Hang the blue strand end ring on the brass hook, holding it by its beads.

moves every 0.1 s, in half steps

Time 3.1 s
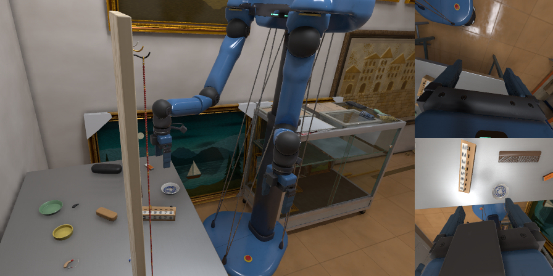C526 R463647492500600500454500589094e509594557 L569647433500600500546500411094e590611507

L500500500500500500460
R499498507 L495500503500498500460
R501496518499502502500 L487500510500494500460
R499492540497506500500 L473498524498486499500
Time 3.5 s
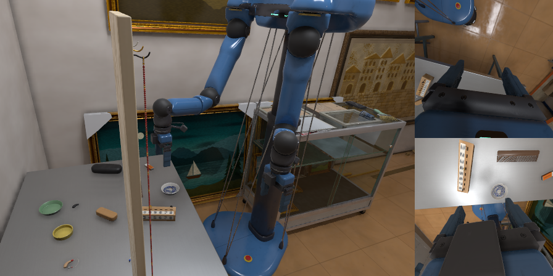C526 R463647495499600499455500589094e510595559 L567647435500600500549500413079e591611508

R496488563496510502500 L454498538497478500460
R492486583493514505500 L439498551497470500460
R491484598491516505500 L428498561499466502460
R492482603491518505500 L422498563497466503466
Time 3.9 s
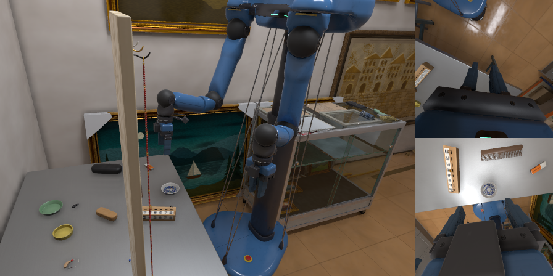C526 R461643515496600493465505594094e516603573 L553647447501600498568498427021e594611512

R493482605492520507500 L420500564497466503500
R492484603495520506500 L422500563499464504500
R492484603497522507500 L422500563501464506500
R490482605497524507500 L419502563501464506500
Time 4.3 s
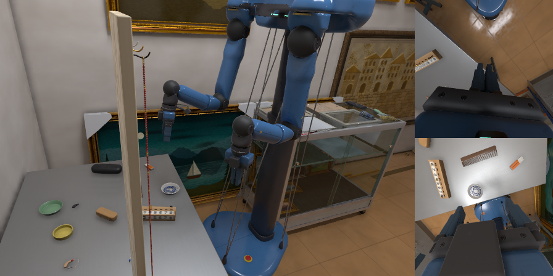C526 R460639538489599490481508598094e525609588 L536647461499600496585498448007e597610511

R490482605496526505500 L420502564500464503500
R489482607497528503500 L420504564502462501500
R491482608499530504500 L419506566500458503500
R491484608501532506500 L422508566499456502500
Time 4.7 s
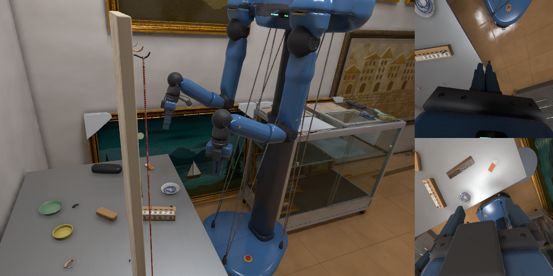C526 R458635561483598490502510599094e533611597 L518648476500600495597499476007e592611506

R490484605501532506500 L423510564500456500500
R491482608501534506500 L422512566498454499500
R491482608501536506500 L423512564497452497500
R491484601502534504500 L425514565495450496500
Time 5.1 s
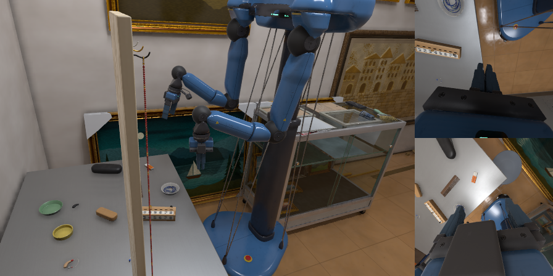C526 R457631585477597494527512596094e539611600 L502651491504600493599497513007e579610503

R492486591502530504500 L425514565492448494500
R493490569503524503500 L425514565491448492500
R496494543502516501500 L428514565489448491500
R495496522 L433512559486450486500
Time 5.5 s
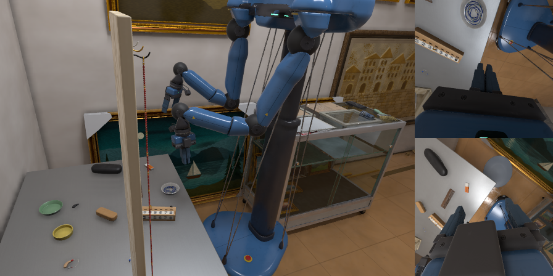C526 R456629598475597498541512590094e540611601 L486655505516598487586492551007e559606506

R498498509 L438510555482454481500
L444508550483458486500
L450506547484464500500
L463506537488472508500
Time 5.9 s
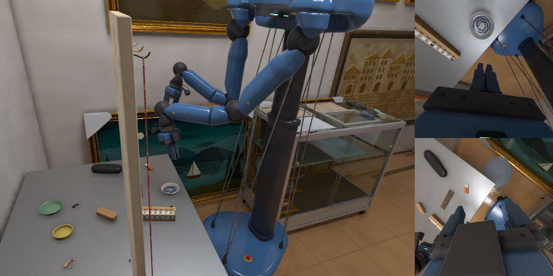C526 R456629598475597499541512590094e540611601 L474657517527594482566496575007e537594513

L478504524492482509500
L488502511497490507500
L495500503
hold
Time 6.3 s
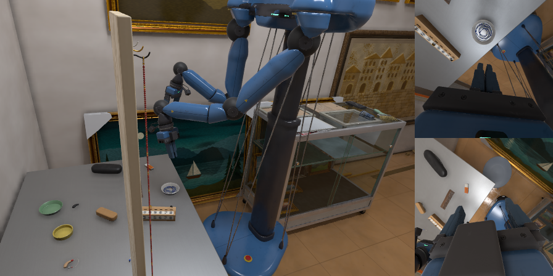C526 R456629598475597499541512590094e540611601 L471657519524595481561500579007e535592515

hold
L500502500
R500508500e500508500 L500508500e500508500
R500520500e500522500 L500520500e500522500
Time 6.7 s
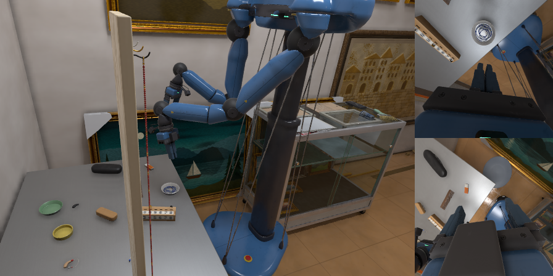C526 R456630598475597499541512590094e540612601 L471659519524595481561500579007e535592515

R500534500e500536500 L500534500e500536500
R500546500e503542500 L500544500e500542500
R500554500e507542501 L500554500e500542500
R500548500e503540500 L500548500e500540500
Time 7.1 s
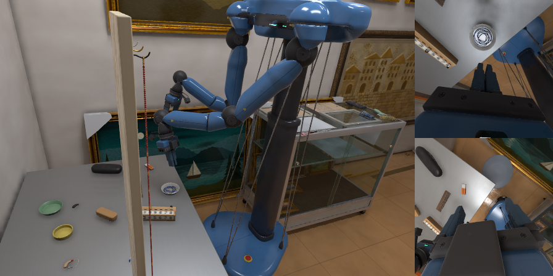C526 R456641598475597499541512590094e541620601 L471670519525595481561500579007e535601515

R500538500e500540500 L500538500e500540500
R500538500e500540500 L500538500e500540500
R500538500e500540500 L500538500e500540500
R501538498e500540500 L500540500e500540500
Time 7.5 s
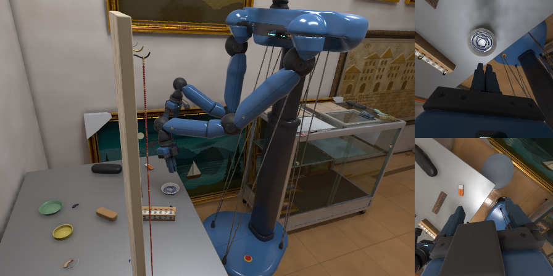C526 R456650598475597499541512590094e541629601 L471679519524595481561500579007e535610515

R500538500e500540500 L500540500e500540500
R500538500e500540500 L500538500e501542498
R500530500e494540501 L500528500e503542500
R502516501e493530499 L502516501e503532500
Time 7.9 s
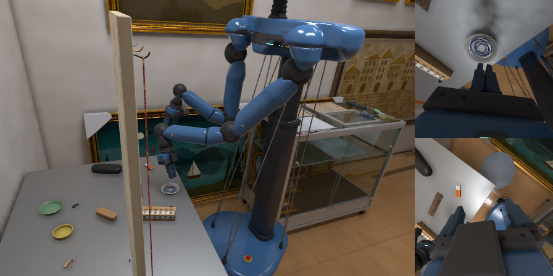C526 R456657598475597499541512590094e541638601 L471686519524595481561500579007e535619515

hold
hold
hold
hold
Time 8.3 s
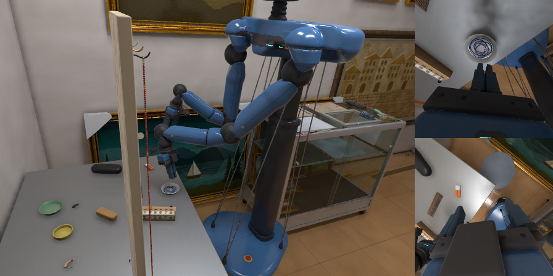C526 R456657598475597499541512590094e540640601 L471686519524595481561500579007e535621515

hold
L501508498
L503518497
L505534494500498500500
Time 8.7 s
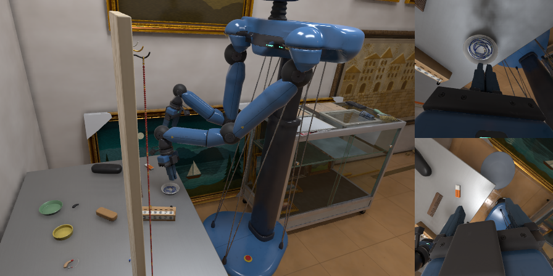C526 R456657598475597499541512590094e540640601 L472689518525595481561500579007e535621515

L505546494
L505544494500498500500
L504538495500498500500
L503528497502498501500
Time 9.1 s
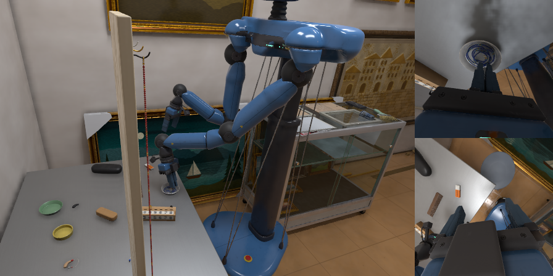C526 R456657598475597499541512590094e540640601 L473699517525595482559500580007e533620515

L501516498
hold
hold
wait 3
L501502498
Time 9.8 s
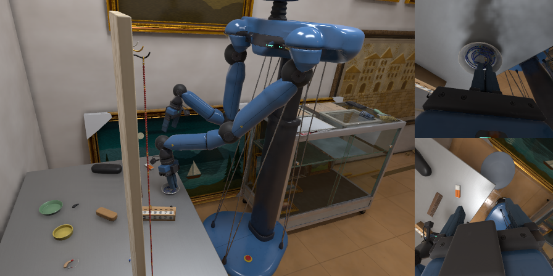C526 R456657598475597499541512590094e540640601 L473700517525595482559500581007e533619515

L501506498
L501508498
L501506498
hold
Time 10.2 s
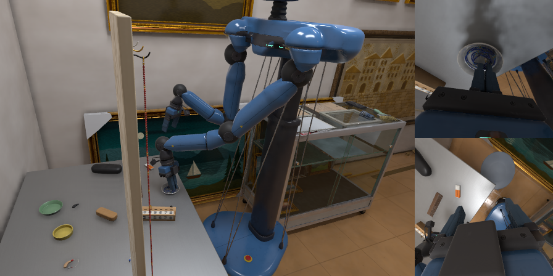C526 R456657598475597499541512590094e540640601 L473701517525595482559500581007e533619514

L500502500
L500502500
L501502498
L501502498
